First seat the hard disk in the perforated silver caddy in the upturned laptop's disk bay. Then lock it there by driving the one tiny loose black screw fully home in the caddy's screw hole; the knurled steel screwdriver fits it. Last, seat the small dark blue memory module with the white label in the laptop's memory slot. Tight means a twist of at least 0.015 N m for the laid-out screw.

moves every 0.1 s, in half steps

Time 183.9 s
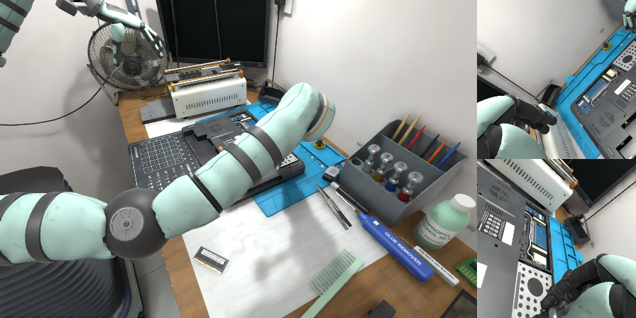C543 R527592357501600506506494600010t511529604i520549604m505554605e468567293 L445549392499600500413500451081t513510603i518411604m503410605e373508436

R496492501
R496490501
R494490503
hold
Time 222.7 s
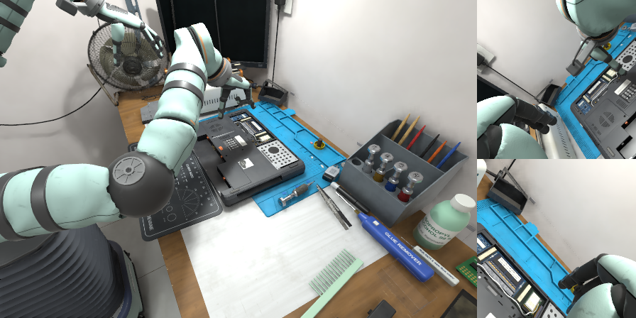C543 R502582385500600500588500548060t513489603i512587605m506536562e467559303 L445549392499600500413500451081t513510603i518411604m503410605e373508436

hold
hold
hold
hold
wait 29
done
